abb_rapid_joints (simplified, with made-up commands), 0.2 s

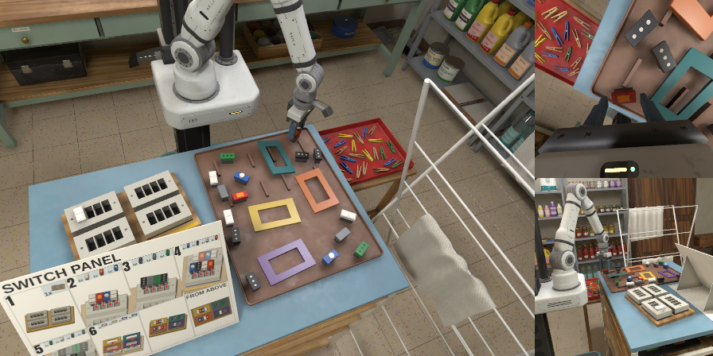R joints -45 22 130 0 29 8, 334 279 901, 0 0 -100, 60 -80 0, 58. Torso joints 505. Base. Camera 1052 -190 1779, -51 28 -81, 35 93 10
MoveAbsJ [-45.5,21.7,130.1,0.1,28.5,8.2], v10, fine, tool0;
g_MoveTo 57.7;
Set_torso [504.7];
Set_base [0.0,0.0,0.0];

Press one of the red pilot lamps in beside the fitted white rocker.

MoveAbsJ [-45.4,22.8,130.3,0.2,27.2,8.1], v50, fine, tool0;
Set_base [-0.2,0.0,0.0];
